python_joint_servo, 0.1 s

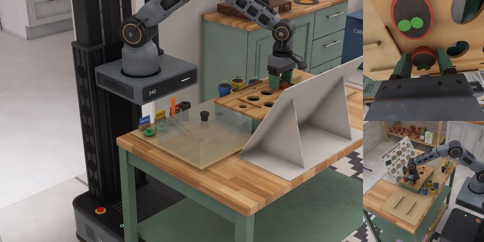R joints -24 45 77 -1 59 25, 562 202 95, 0 0 -100, 0 -100 0, 60. Torso joints 502. Camera 1665 -1309 833, -66 62 -43, 69 73 -1
arm.servo_j([-0.424, 0.782, 1.346, -0.023, 1.024, 0.438])
arm.gripper.move(0.060)
torso.move(0.502)

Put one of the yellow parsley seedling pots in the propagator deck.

arm.servo_j([-0.425, 0.777, 1.346, -0.023, 1.027, 0.439])
